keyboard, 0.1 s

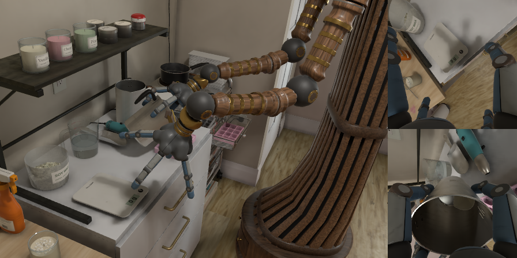R -99 695 1298, -73 58 -36, 68 57 -46, 125, tips 0 -71 179, 72 1 178, 0 73 179, -73 1 179. L -75 692 937, -45 89 10, 40 10 91, 195, tips 0 110 179, 146 0 157, 0 -109 179, -146 0 158. Camera 992, 4 50 87, 100 -8 0

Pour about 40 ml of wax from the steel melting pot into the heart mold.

R> x15
